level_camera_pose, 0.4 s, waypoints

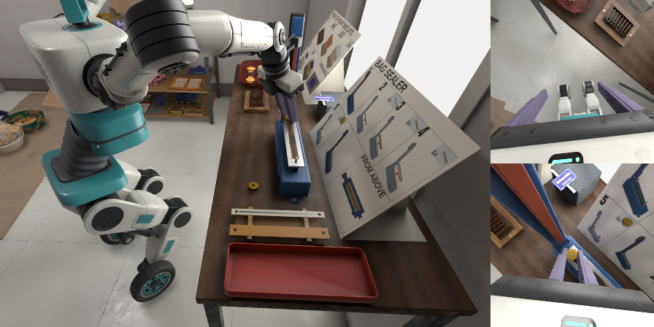R 138 405 682, 32 92 22, 57 0 -82, 24. L -223 294 977, 0 100 0, 67 0 -74, 128. Base. Camera 504, 1 66 75, 100 -1 0
R535601421532592522557500418024 L444574494500600500567500426128 B500500500

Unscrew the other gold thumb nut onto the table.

R535601420507592538599500484016
